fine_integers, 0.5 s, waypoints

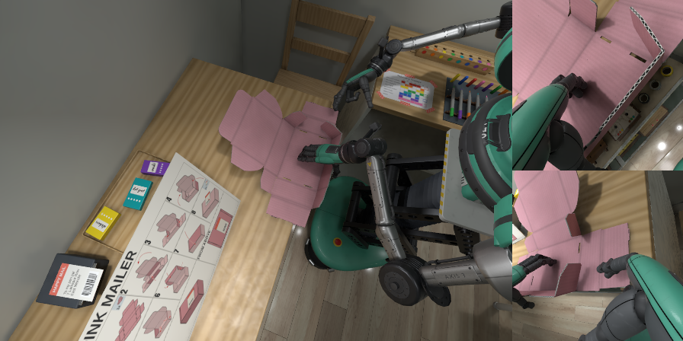R 327 -211 877, -23 91 -33, 88 4 -48, 96, tips 15 -12 123, 23 106 124, 6 107 125, -10 40 66, -22 39 60. L 350 22 815, -16 13 -98, -95 25 18, 96, tips 0 1 121, 21 -130 106, 6 -121 109, -13 -131 105, -31 -124 85. Base. Camera 472 417 1570, 11 -36 -93, -93 -36 2
32700,-21054,87680,-15632,-11635,-5327,9600,1509,-1225,12300,2344,10556,12436,607,10658,12545,-1003,3990,6624,-2161,3918,5967,35047,2163,81490,18754,-24463,-3092,9600,-23,58,12142,2074,-12987,10645,586,-12133,10949,-1264,-13083,10459,-3070,-12395,8479,0,0,0

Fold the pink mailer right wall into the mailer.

30978,-24076,84109,-15779,-4464,-7128,9600,1492,-1200,12307,2350,10554,12440,628,10607,12539,-1031,4011,6675,-2127,3847,5981,34351,2405,80153,18236,-24161,-3985,9565,-74,-121,12194,2081,-12971,10657,850,-10751,11739,-1256,-13027,10518,-3085,-12463,8372,2,-4,-3
